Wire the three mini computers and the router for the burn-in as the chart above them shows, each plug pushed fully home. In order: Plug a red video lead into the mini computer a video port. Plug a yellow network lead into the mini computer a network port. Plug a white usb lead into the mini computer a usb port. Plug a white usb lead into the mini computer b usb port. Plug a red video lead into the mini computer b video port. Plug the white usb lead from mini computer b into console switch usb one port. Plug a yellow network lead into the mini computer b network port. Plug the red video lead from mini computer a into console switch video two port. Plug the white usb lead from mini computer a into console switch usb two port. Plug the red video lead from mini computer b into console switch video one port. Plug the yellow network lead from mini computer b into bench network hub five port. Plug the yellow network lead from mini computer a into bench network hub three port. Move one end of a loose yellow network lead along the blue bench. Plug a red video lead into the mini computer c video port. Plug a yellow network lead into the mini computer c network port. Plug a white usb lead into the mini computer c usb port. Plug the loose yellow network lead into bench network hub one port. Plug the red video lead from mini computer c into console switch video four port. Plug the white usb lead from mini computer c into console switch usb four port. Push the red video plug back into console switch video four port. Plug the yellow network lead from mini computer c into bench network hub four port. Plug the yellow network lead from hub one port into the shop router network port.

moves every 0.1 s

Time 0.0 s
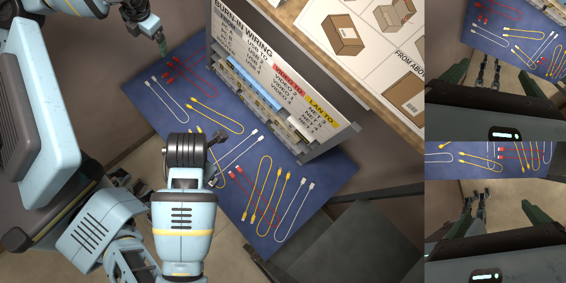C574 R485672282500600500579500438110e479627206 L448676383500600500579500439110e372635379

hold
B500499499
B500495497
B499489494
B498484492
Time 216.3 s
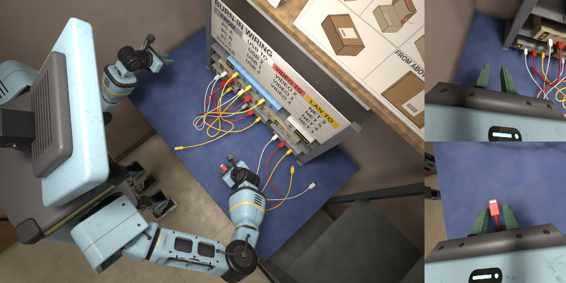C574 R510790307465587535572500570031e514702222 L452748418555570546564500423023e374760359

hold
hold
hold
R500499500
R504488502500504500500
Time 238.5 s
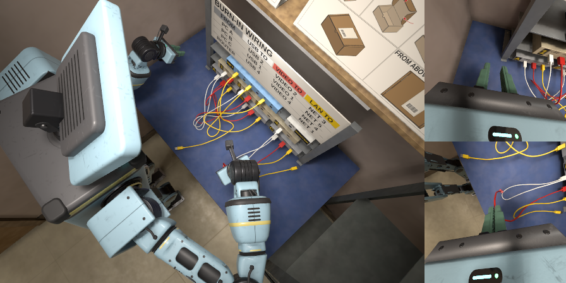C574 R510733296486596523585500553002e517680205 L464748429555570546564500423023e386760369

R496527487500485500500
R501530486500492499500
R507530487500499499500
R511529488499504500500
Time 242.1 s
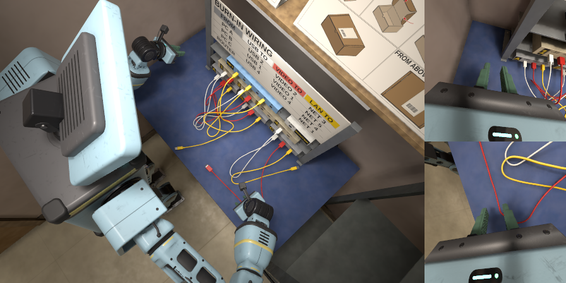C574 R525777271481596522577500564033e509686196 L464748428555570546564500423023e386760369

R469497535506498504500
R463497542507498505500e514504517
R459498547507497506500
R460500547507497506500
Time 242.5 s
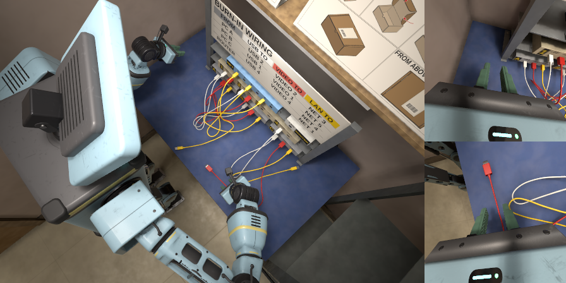C574 R509776289473592530574500567033e515688203 L464748429555570546564500423023e386759369

R458506545507498507500
R461510543507498506500
R472516531505498504500
R484519518e509511523
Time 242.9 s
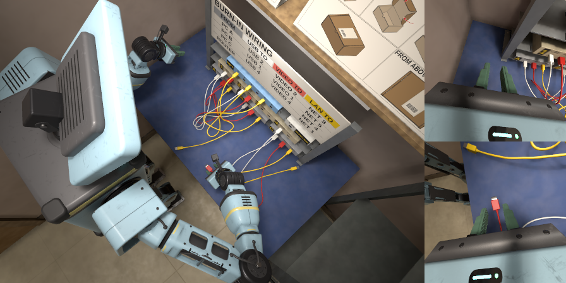C574 R494781304466587536572500569033e522695216 L464748429555570546564500423023e386759369

R493513507501500501500
R498504502
hold
hold
hold
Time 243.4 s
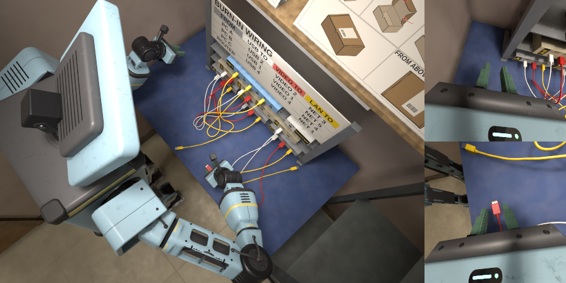C574 R493783305465586536572500569033e523696219 L464748428555570546564500423023e386759369

hold
R501507500500499499500
R501514500500498499500
R500515500500498500500
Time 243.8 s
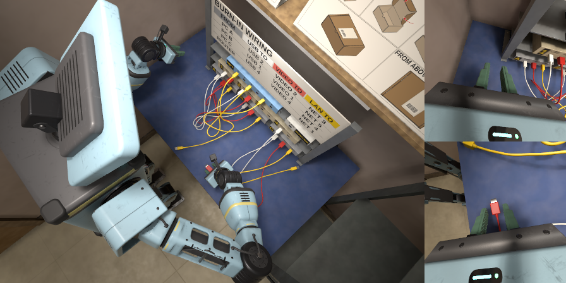C574 R493787305465587536571500570033e523697221 L464748428555570546564500423023e386759369

R500512500
R500508500500499500500
R500505500499499500467
hold
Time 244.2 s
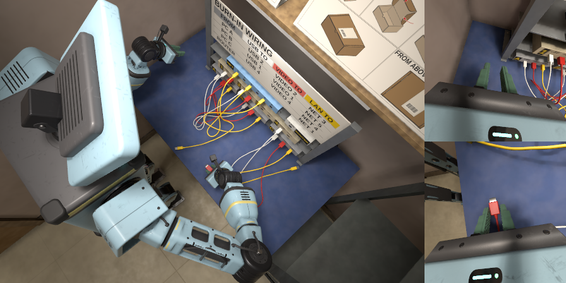C574 R493790305464587535570500571019e524699222 L464748428555570546564500423023e386759369

hold
hold
R501498500501501500500
R503487501501504500500
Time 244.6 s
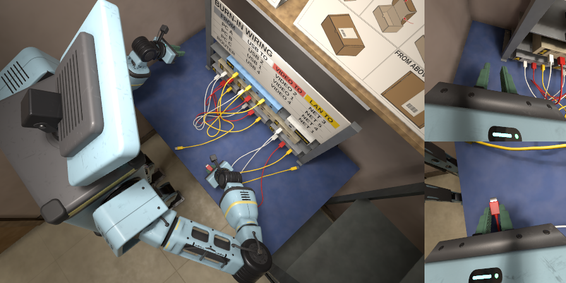C574 R494789305465587536571500570019e524699222 L464748429555570546564500423023e386759369

R508474501500509500500
R518466503500519500500
R526464505500528500500
R532467505500532501500
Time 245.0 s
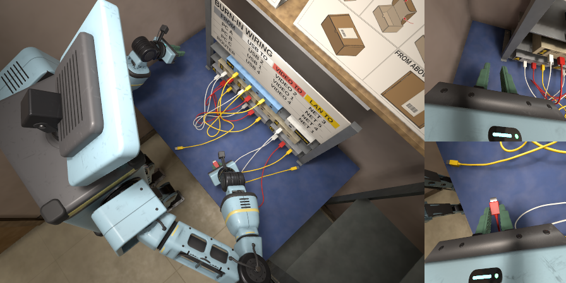C574 R502775307478587545589500545019e521693214 L464748428555570546564500423023e386759369

R536471506500533500500
R538475507500533500500
R539477508500534500500
R541479508500534500500
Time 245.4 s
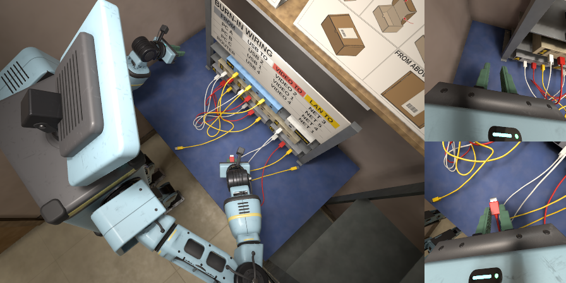C574 R518764310501587550600500497019e519690210 L464748428555570546564500423023e386759369

R543481508500533500500
R545484510500533500500e508498512
R547486512500534500500e512498520
R551490515500533499500e514500527
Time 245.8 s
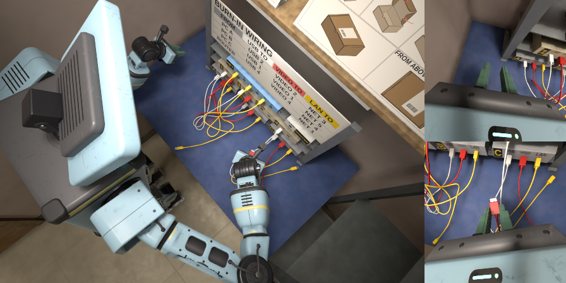C574 R538758315524587543587500450019e522689215 L464748428555570546564500423023e386759369

R554493518500531499500
R554499521500526500500
R551505524500520500500
R540508522500511500500
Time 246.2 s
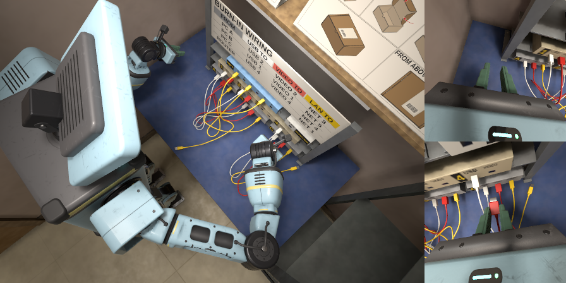C574 R561758325538587532564500423019e528691230 L464748429555570546564500423023e386759369

R527508517
R513506509
hold
R500500500
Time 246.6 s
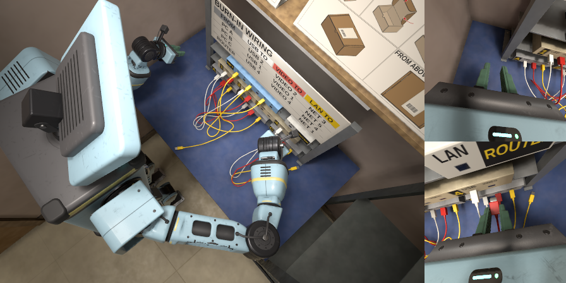C574 R566759328538587532564500423019e529693237 L464748428555570546564500423023e386759369

R500500500
R501500501
R505501503500498500500
R510501505500497500500
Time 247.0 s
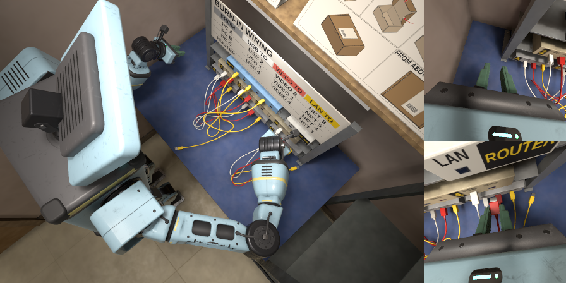C574 R567760329538587533565500424019e529693237 L464748429555570546564500423023e386759369

R511500507500497500500e502497508
R509500507
R507500505
R504500504
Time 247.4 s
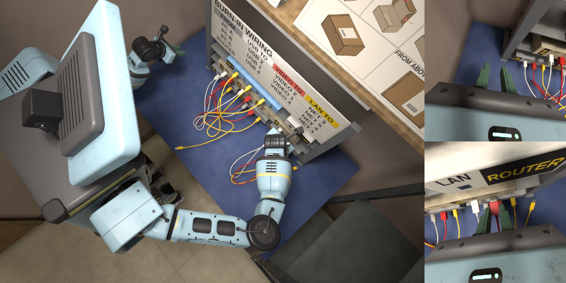C574 R571760332537587533567500425019e530693240 L464748429555570546564500423023e386759369

R504500503
R504500503
R505501504
R506501505
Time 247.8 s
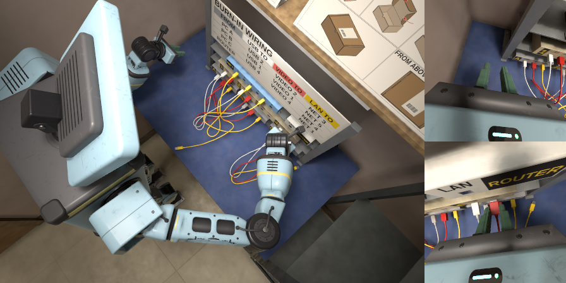C574 R572759332537587533566500425019e530693242 L464748428555570546564500423023e386759369

R507501507
R508501507501500499500
R509501509
R508501508
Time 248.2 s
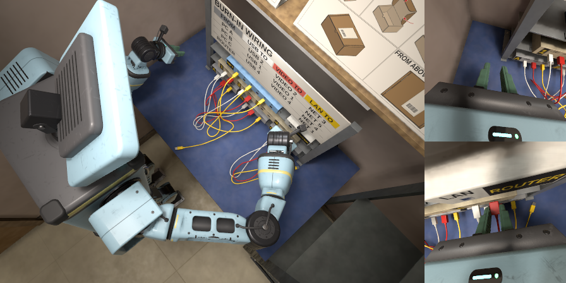C574 R573759333537587532566500425019e530693244 L464747428555570546564500423023e386759369

R509501508
hold
hold
R504501504
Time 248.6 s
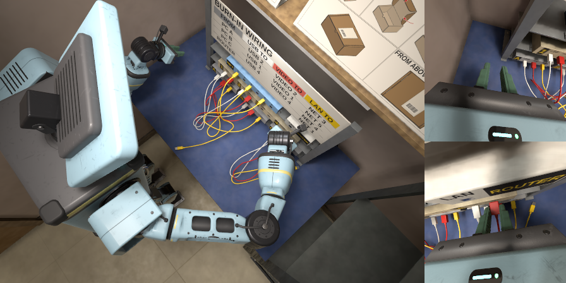C574 R573759333536588532566500425019e530693244 L464747428555570546564500423023e386759369

R499501500502500498511
R498501500
hold
R499500499
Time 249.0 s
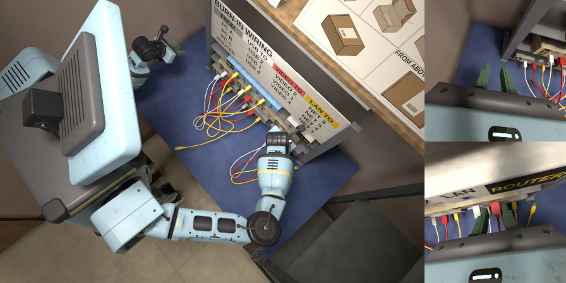C574 R572760334538586533566500425030e530694243 L464748429555570546564500423023e386759369

R498499498
R492493492
R485487484500501500500
R482482470500506500500
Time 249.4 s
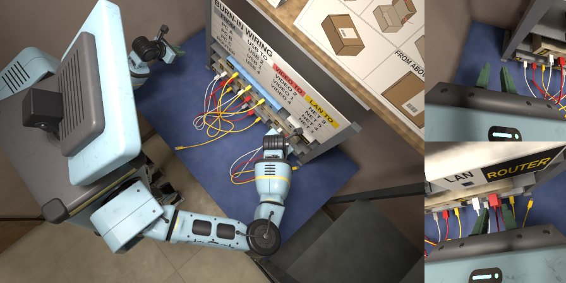C574 R568756328538586533565500424030e530692238 L464748429555570546564500423023e386759369

R485486459500511501500e493489465
R504502457500517500500e493494474
R523522462499520500496
R534535471499520501500
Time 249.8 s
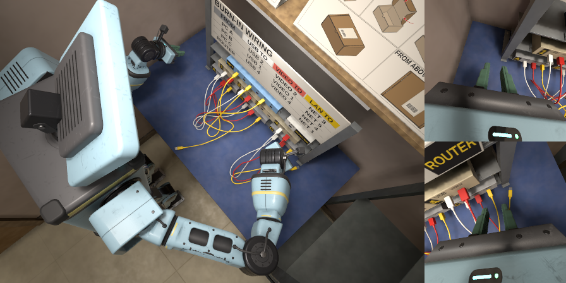C574 R572759311545587522544500410026e527690227 L464748428555570546564500423023e386759369

R536541479500518501500
R535542486500515499500
R531542489500512499500
R522537493500508500500
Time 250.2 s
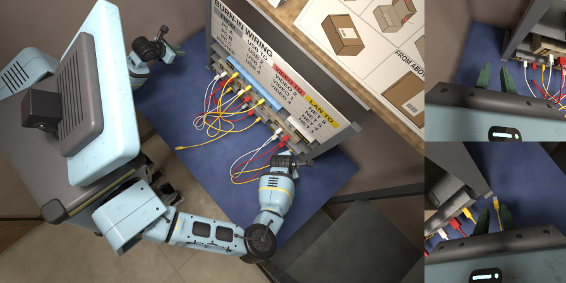C574 R586777306548587512524500403026e528698234 L464748429555570546564500423023e386759369

R513528497e501511515
R506516499500501499500
hold
hold
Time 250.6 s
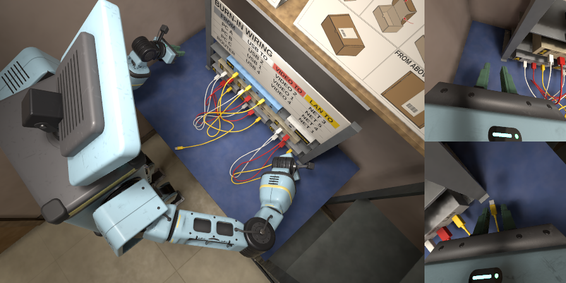C574 R589783305549587512522500403026e528702238 L464748429555570546564500423023e386759369

hold
R499508503500499500500
R498515505499498500500
R498516504499498500500
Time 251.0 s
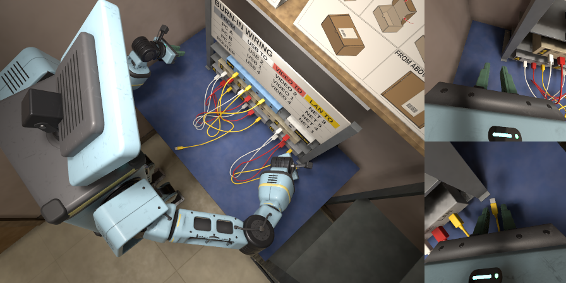C574 R588787307548587512524500403026e527703240 L464748428555570546564500423023e386759369

R500512502500499500500
R500509501
R500505500500500500474
hold
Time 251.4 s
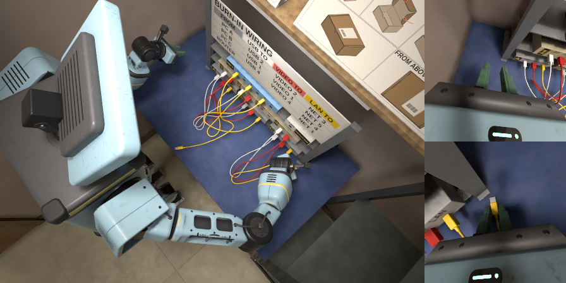C574 R588790307548587512525500403014e527705241 L464748428555570546564500423023e386759369

R500500500
hold
R499498499
R496488496
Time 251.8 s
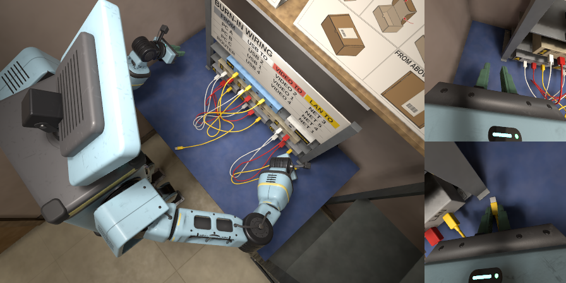C574 R588790307548587512525500403013e527705241 L464748429555570546564500423023e386759369

R492474491
R486460487
R480451485501499501500e497473465
R476447488501498501500e495472465
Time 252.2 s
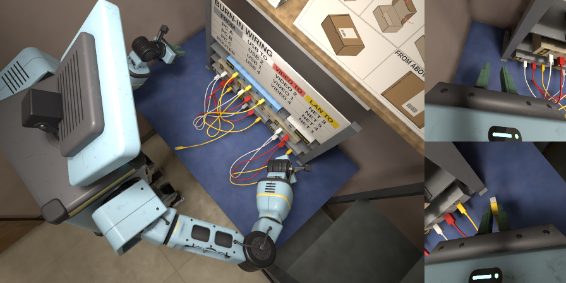C574 R581771301549586513526501403013e526697229 L464748428555570546564500423023e386759369

R472447492500497501500e493476470
R469449498499496501500e493481476
R467449503500495500500e494483482
R463454509500495501500
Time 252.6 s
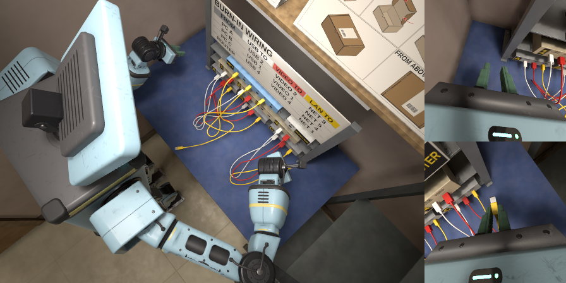C574 R567750300548586516532500405013e524688218 L464748428555570545564500423023e386759369

R461455516500494501500
R460460524500493501500
R459466530500492500500
R459472536499492500500e512492527
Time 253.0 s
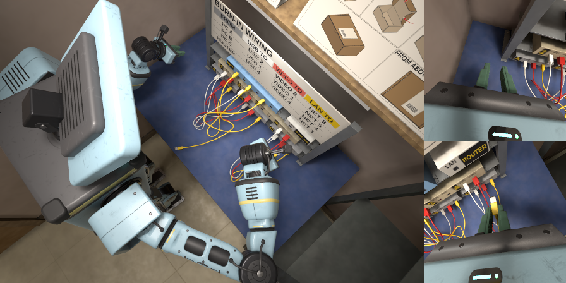C574 R550733310546586521541500409013e525684219 L464748428555570546564500423023e386759369

R459477541499492501500e514491536
R461483546500492501500e514494544
R464489550500491500500e512497549
R468496553500491500500e510499554
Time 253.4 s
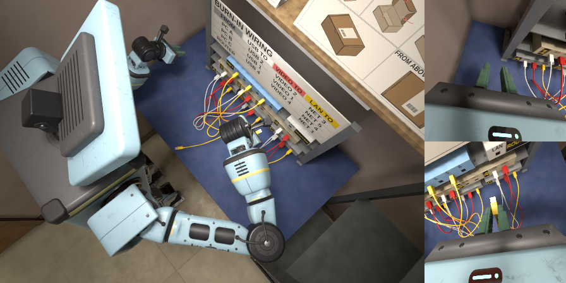C574 R534727330543587526552500415013e530682237 L464748428555570546564500423023e386759369

R472500556501491500500e506501556
R479509557500492500500e503505554
R487513557501493500500e498507553
R498521555500494500500e495511548
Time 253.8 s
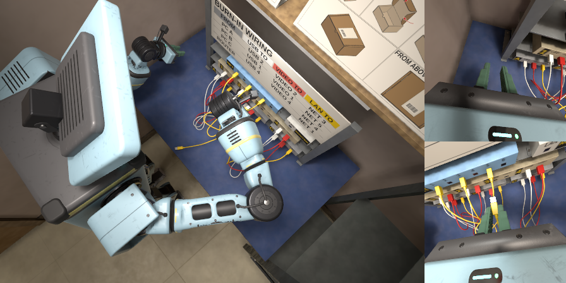C574 R526731354539587531561500421013e531683261 L464748429555570546564500423023e386759369

R508526550500496500500e493513541
R515525537501498500500
R516519523
R511510510
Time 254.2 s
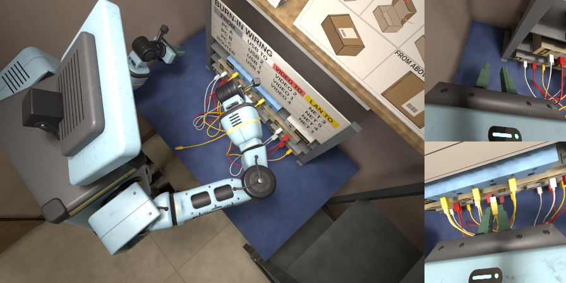C574 R531740368538587532564500423013e529688275 L464748429555570546564500423023e386759369

hold
R501501500
hold
hold
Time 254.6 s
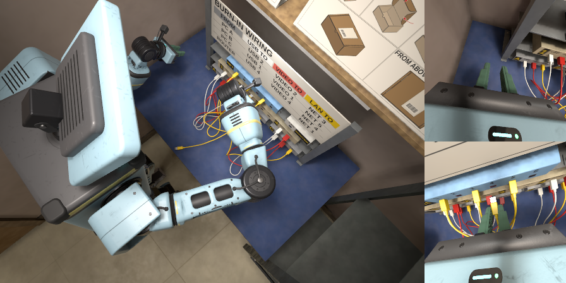C574 R531741369538587532564500423013e528689275 L464748429555570546564500423023e386759369

hold
hold
R505499500501498500500
R510499501501497501500
R510499502501497501500
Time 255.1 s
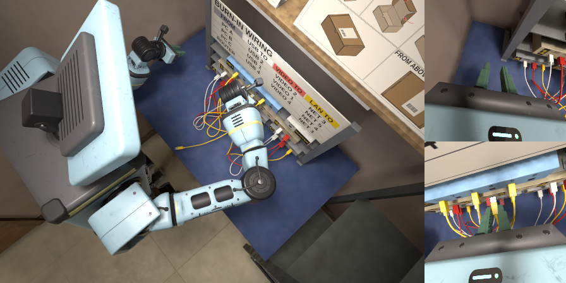C574 R533740369537587534565501424013e529689274 L464748429555570546564500423023e386759369

R508500503
R505500504
R504500504
R503499503
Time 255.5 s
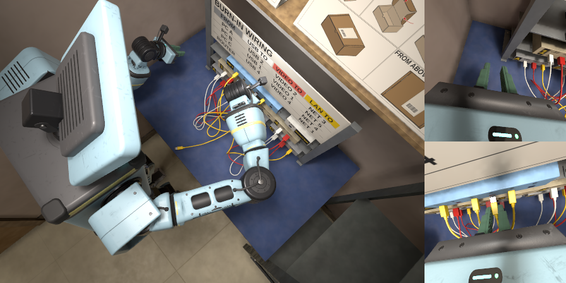C574 R536740370536586535566502425013e529689275 L464748429555570546564500423023e386759369

R503500503
R505500504
R506500505
R507500505
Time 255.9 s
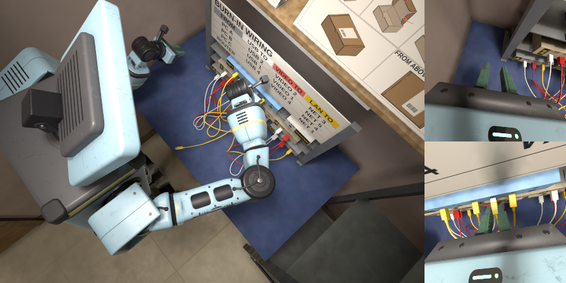C574 R537740372536587534567502425013e528689276 L464748428555570546564500423023e386759369

R508500506
R509500507
R511500508
hold
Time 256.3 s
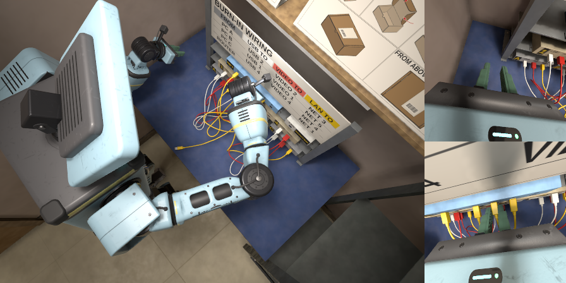C574 R539740373535587534567502425013e528689277 L464748428555570546564500423023e386759369

hold
hold
R503500502
R500501499501500499511
R499500499501500499500e501497497
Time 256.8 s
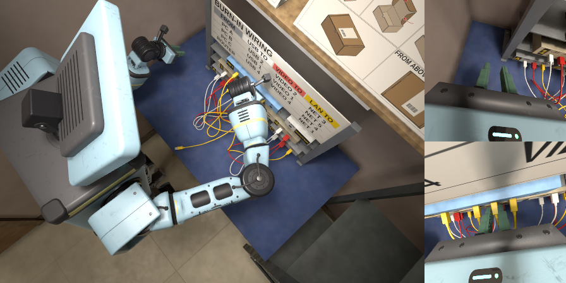C574 R539740373536587534566502425014e528689277 L464748429555570546564500423023e386759369

hold
hold
R498500498
R491495493
